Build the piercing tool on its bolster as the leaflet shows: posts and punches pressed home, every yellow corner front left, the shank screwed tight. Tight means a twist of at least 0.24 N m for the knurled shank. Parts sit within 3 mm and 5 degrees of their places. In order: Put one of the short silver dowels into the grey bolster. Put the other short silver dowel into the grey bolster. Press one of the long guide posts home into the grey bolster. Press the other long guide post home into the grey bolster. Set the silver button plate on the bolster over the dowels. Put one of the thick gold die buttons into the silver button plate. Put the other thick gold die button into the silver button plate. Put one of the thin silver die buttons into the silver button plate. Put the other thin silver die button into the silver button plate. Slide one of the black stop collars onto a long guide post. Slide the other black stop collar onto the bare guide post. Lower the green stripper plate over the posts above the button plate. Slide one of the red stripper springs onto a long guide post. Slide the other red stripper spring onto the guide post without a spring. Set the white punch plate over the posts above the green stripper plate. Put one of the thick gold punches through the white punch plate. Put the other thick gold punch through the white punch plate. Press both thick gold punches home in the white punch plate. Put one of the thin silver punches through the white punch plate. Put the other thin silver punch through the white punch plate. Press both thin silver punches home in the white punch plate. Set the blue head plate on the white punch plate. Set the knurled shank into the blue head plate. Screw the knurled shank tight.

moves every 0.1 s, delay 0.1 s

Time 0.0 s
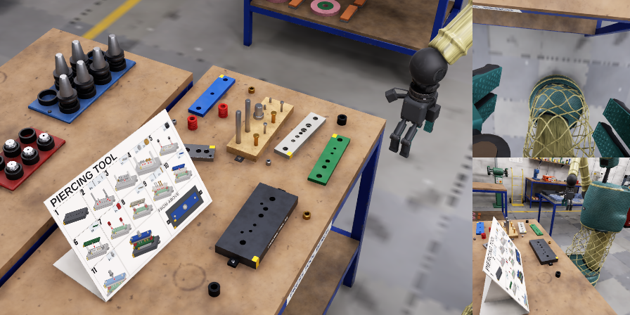C543 R611789573500600500563500578112e699662615

hold
B502500504
B508500514
B516500527
R497501500 B523501540
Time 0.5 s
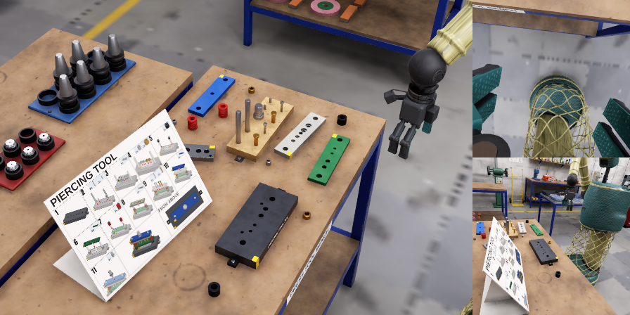C543 R608789571499600500561500579112e696662615

B530501552
R499500498 B536502561
B540503569
R499501499 B542503572
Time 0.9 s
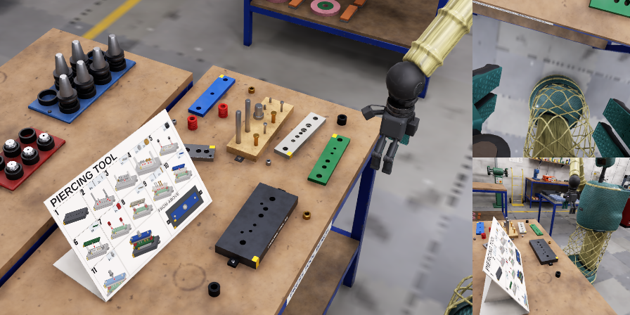C543 R590789554499600500544500590112e666662614

B543503572
B544503573
B541503569
B538502563
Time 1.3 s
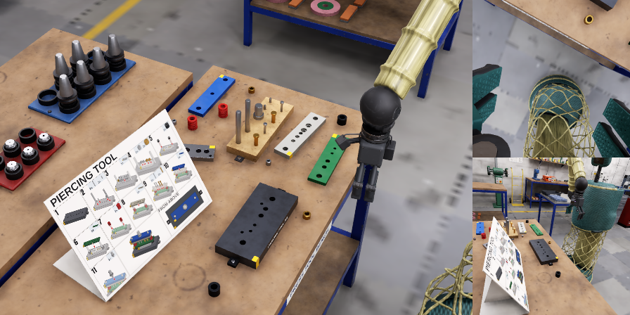C543 R575789534500600500526500596112e643662609

B533502554
B526501544
B518501531
R501499501 B510501518
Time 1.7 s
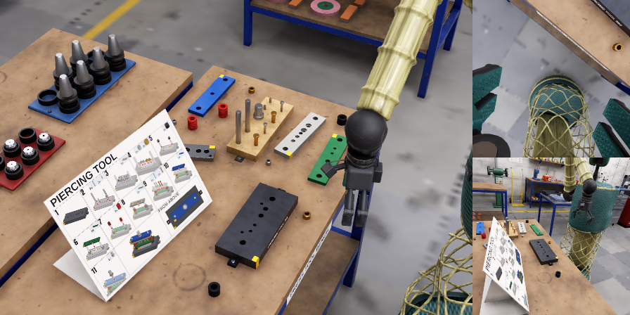C543 R566789515500600500511500599112e618662598

hold
R501499502
hold
hold
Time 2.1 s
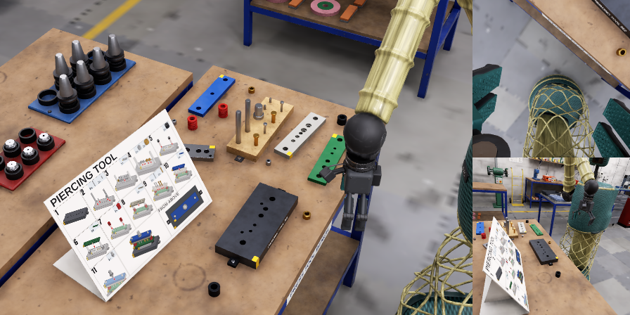C543 R566789515499600500509500600112e616662598

hold
hold
hold
hold
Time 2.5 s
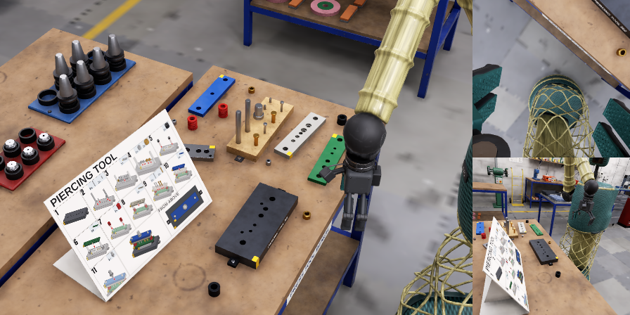C543 R566789515500600500509500600112e616662598

hold
R499501505500499500460
R498501513500497500460
R495502526500495499460
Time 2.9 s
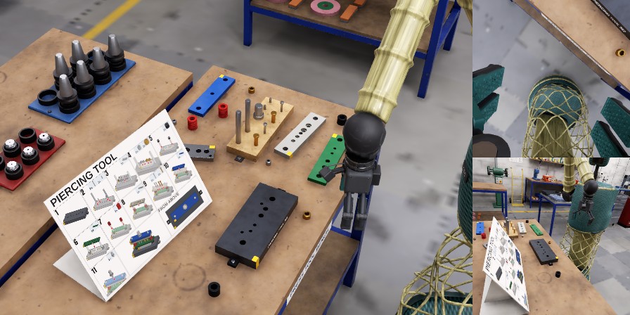C543 R565789516499600500508500600100e616662599

R492504537500493499460
R489506548500491500462e493504542
R488507556500489500500e494505550
R487508560500488500500e496507552
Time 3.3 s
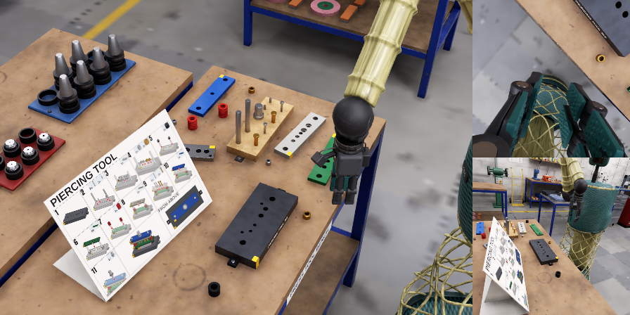C543 R561792537500600500494500600031e613663618

R487508561501488500500e498508553
R487508561501488500500e499510553
R486508561501488500500e501512553
R487508561501488500500e503514551
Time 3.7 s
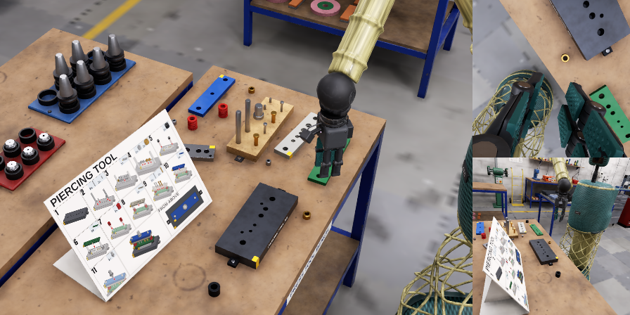C543 R556795560500600499478501598031e612666636

R487508561501488500500e506515551
R487509560501488500500e507517550
R487509560501488500500e508519549
R487509561501488500500e510520548
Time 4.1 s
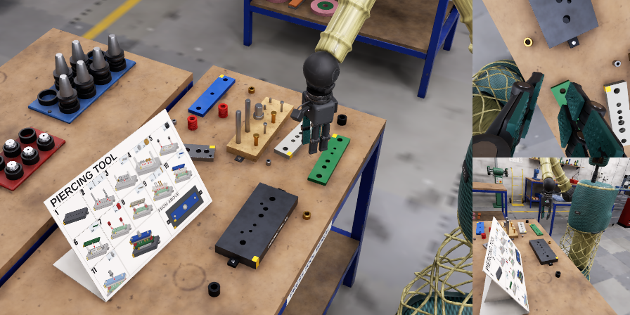C543 R549799589500600499458501591031e615676665

R487509561501488501500e513520546
R487510560501487501500e513522544
R486510560501487500500e513524541
R486511561501488500500e514524539
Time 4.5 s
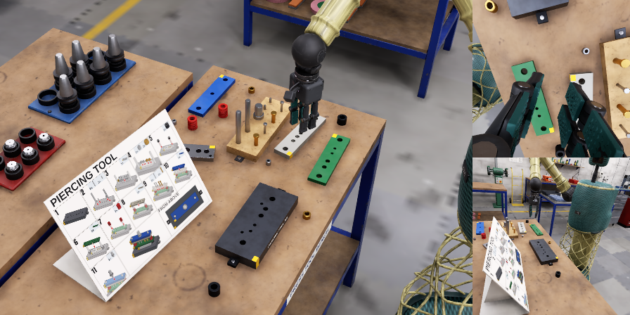C543 R543803616500600499442501581031e621686685

R486511561501488500500e515525537
R487510560501488500500e515525535
R487511560501488500500e514525532
R486512560501488501500e513525529
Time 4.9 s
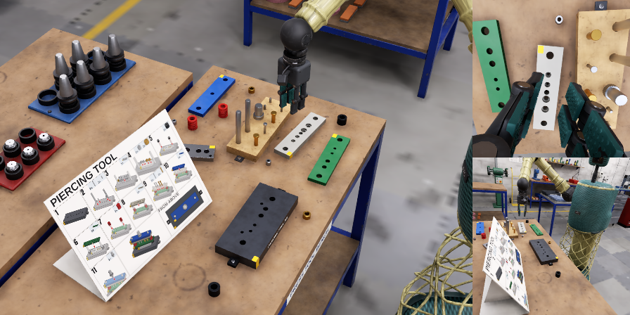C543 R538808642500600499428501570031e627698701

R486514560501488501500e512526526
R487515559501489500500e511525523
R487515557501489500500e509524520
R488516551501490500500e506522517
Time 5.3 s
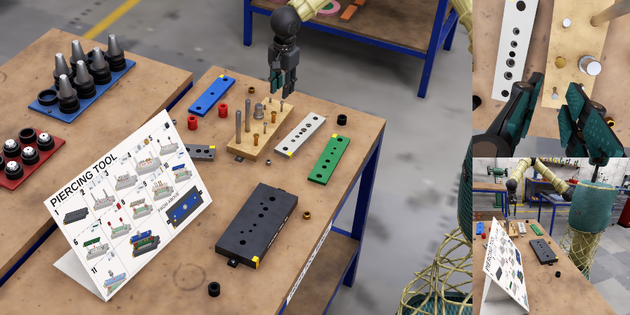C543 R533814664500600499418501558031e631707710

R490517543501491500500
R492517533501493501500
R494517523501495501500
R497513512
